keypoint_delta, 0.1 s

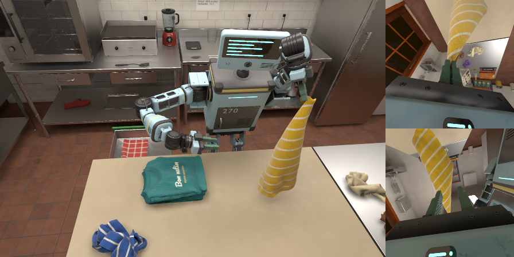R 131 810 799, 97 21 13, -13 0 99, 37. L 452 510 767, 39 86 -33, 47 12 87, 3. Base. Camera 2004, 2 67 75, 100 -3 0

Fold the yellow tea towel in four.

R500500500 L503502499512495503505498497 B500500500
